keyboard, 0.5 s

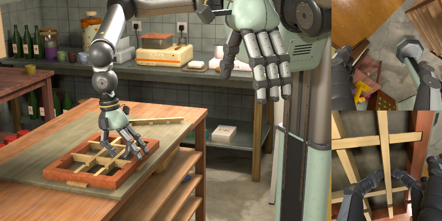R -157 588 1375, 14 99 -6, 92 -15 -35, 10, tips 0 -14 143, 23 82 144, 0 14 146, -23 79 145. L 132 205 775, 0 100 0, -39 0 92, 126, tips 0 76 145, 23 -74 147, 0 -74 147, -23 -74 147. Base. Camera 628, -1 31 95, 100 2 0

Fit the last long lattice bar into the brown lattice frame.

R> d1 r17 z15 thumb 0 -9 1 index 0 13 -8 middle 0 8 2 ring 0 17 -10
